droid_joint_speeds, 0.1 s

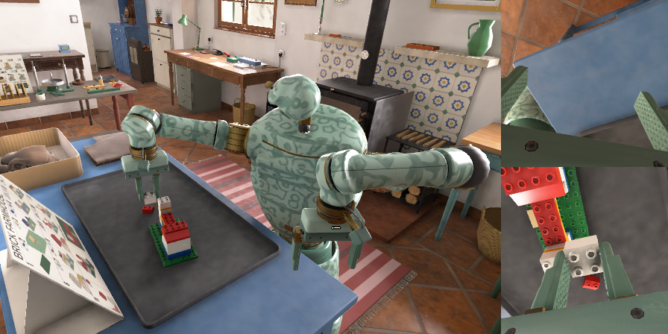R joints 129 57 -85 102 157 -138 44, 532 -310 161, 0 0 -100, 83 -56 0, 30. L joints 149 36 -112 92 -96 111 -133, 567 196 182, 1 0 -100, 53 -85 1, 110. Torso joints 130. Base. Camera 1105 281 664, -80 -39 -46, -46 89 4

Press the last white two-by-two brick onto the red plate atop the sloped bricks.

[-0.15, -0.41, 0.04, -0.01, -0.31, 0.35, 0.20, 0.81, 0.00, 0.00, 0.00, 0.00, 0.00, 0.00, 0.00, 0.00, 0.000, 0.000, 0.000, 0.00]
